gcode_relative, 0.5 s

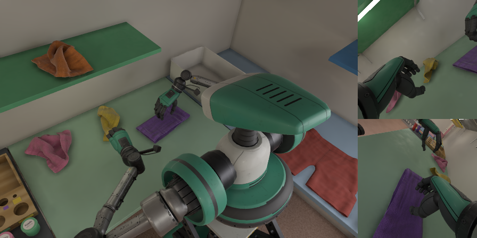R 532 -113 56, 0 7 -100, -1 100 7, 51, tips 15 14 124, 21 80 125, 4 80 125, -13 81 122, -27 82 110. L 497 173 100, 57 -10 -81, -80 12 -58, 44, tips 15 -17 124, 21 -76 126, 4 -76 126, -13 -76 122, -28 -78 109. Base. Camera -160 515 1015, 48 -50 -72, -65 -76 9

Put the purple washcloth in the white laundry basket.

T1 G91 G1 X4.7 Y10.9 Z-25.9 A-3.1 B0.5 C5.7 S51.2
T2 G91 G1 X14.8 Y27.6 Z0.3 A-0.1 B0.5 C-0.4 S44.5
